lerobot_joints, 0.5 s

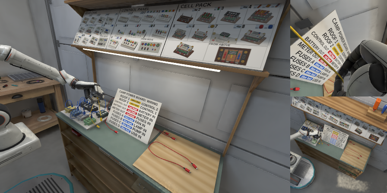R joints 8 -6 131 105 -53 -89, 527 -263 225, -5 -65 -76, 84 -44 32, 0, tips 24 58 155, 27 73 157, 9 64 89, -14 61 79, -31 59 72. Torso joints 489. Base. Camera 2 -977 662, 77 49 -40, 56 -83 6
{"j1.pos": 8.2, "j2.pos": -6.4, "j3.pos": 131.2, "j4.pos": 104.8, "j5.pos": -52.6, "j6.pos": -88.9, "grip.pos": 0, "thumb_x.pos": 24.0, "thumb_y.pos": 58.2, "thumb_z.pos": 155.2, "index_x.pos": 26.5, "index_y.pos": 73.5, "index_z.pos": 157.4, "middle_x.pos": 9.1, "middle_y.pos": 64.1, "middle_z.pos": 88.8, "ring_x.pos": -14.1, "ring_y.pos": 60.6, "ring_z.pos": 79.3, "little_x.pos": -31.2, "little_y.pos": 59.3, "little_z.pos": 72.0, "t1.pos": 488.5, "forward.pos": 0.0, "left.pos": 0.0, "turn_left.pos": 0.0}

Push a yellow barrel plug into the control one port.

{"j1.pos": 17.0, "j2.pos": -3.2, "j3.pos": 135.1, "j4.pos": 93.1, "j5.pos": -46.6, "j6.pos": -86.1, "grip.pos": 0, "thumb_x.pos": 25.8, "thumb_y.pos": 67.6, "thumb_z.pos": 150.7, "index_x.pos": 28.4, "index_y.pos": 64.0, "index_z.pos": 151.9, "middle_x.pos": 9.1, "middle_y.pos": 64.5, "middle_z.pos": 88.7, "ring_x.pos": -14.8, "ring_y.pos": 60.3, "ring_z.pos": 79.5, "little_x.pos": -30.6, "little_y.pos": 59.3, "little_z.pos": 71.9, "t1.pos": 488.5, "forward.pos": -0.1, "left.pos": 0.0, "turn_left.pos": 0.0}
